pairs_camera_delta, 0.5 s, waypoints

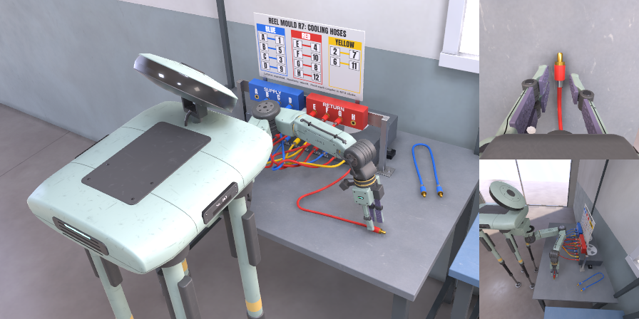R 411 189 1625, 27 83 48, -57 54 -62, 30. Base. Camera 1210, -11 -79 -60

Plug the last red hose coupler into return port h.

position x=+2 y=+15 z=+11 rotation rx=+0.0 ry=+0.0 rz=-0.1 | base forward=+0 left=+0 turn_left=+0.0
